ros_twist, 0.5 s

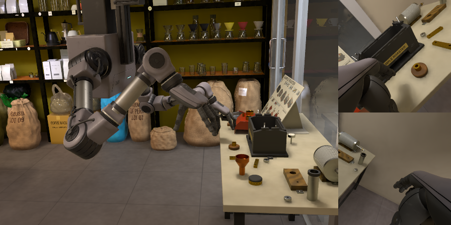R 490 -411 348, 0 0 -100, 100 1 0, 96, tips 15 -12 123, 26 105 124, 5 106 125, -16 106 122, -40 102 103. L 452 383 88, 0 0 -100, -100 0 0, 96, tips 15 12 123, 26 -105 124, 5 -106 125, -11 -40 69, -27 -36 67. Base. Camera 696 -1315 662, -29 92 -27, 96 29 -5

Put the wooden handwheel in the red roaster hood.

right_twist: {linear: {x: 0.000, y: 0.000, z: 0.000}, angular: {x: 0.00, y: 0.00, z: 0.00}}
right_gripper: {position: 0.096}
right_thumb: {thumb_x: 0.000, thumb_y: 0.000, thumb_z: 0.000}
right_index: {index_x: 0.000, index_y: 0.000, index_z: 0.000}
right_middle: {middle_x: 0.000, middle_y: 0.000, middle_z: 0.000}
right_ring: {ring_x: 0.000, ring_y: 0.000, ring_z: 0.000}
right_little: {little_x: 0.000, little_y: 0.000, little_z: 0.000}
left_twist: {linear: {x: 0.034, y: -0.035, z: -0.003}, angular: {x: 0.00, y: 0.00, z: 0.20}}
left_gripper: {position: 0.087}
left_thumb: {thumb_x: 0.000, thumb_y: -0.018, thumb_z: 0.002}
left_index: {index_x: -0.002, index_y: 0.019, index_z: 0.002}
left_middle: {middle_x: 0.000, middle_y: 0.019, middle_z: 0.000}
left_ring: {ring_x: 0.000, ring_y: 0.000, ring_z: 0.000}
left_little: {little_x: 0.000, little_y: -0.002, little_z: -0.006}
cmd_vel: {linear: {x: 0.000, y: 0.000}, angular: {z: 0.000}}
